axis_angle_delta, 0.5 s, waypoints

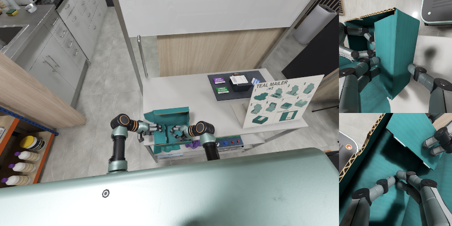R 378 -67 22, 25 58 -77, 74 40 54, 2, tips 0 -9 144, 12 10 147, -12 10 146. L 395 40 45, 1 -66 -75, -1 75 -66, 53, tips 0 33 145, 12 -37 147, -12 -37 146. Base. Head -7 60. Camera 115 -7 755, 49 -6 -87, -12 -99 0

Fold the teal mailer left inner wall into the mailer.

right position: -0.3 0.0 -0.8; rotation: -0.52 0.84 0.17 0.8; gripper: 2.3; thumb: 0.0 -2.1 0.7; index: 0.0 0.0 0.0; middle: 0.0 0.0 0.0
left position: 0.0 0.1 -0.9; rotation: 1.00 0.03 -0.08 3.7; gripper: 3.0; thumb: 0.0 -0.5 0.0; index: 0.0 0.7 0.0; middle: 0.0 0.8 0.0
base: 0.0 0.0 0.0
